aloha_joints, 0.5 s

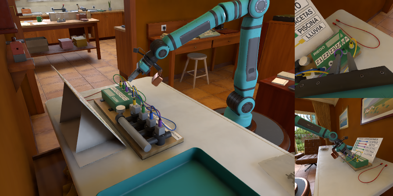R joints 3 1 116 -18 20 -154, 781 -56 132, 69 -14 -71, -23 -97 -4, 20. Camera 980 999 558, -24 -86 -46, -96 27 -1
[0.045, 0.011, 2.016, -0.315, 0.353, -2.685, 0.18]

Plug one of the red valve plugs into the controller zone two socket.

[0.056, 0.018, 1.891, -0.116, 0.557, -2.482, 0.22]
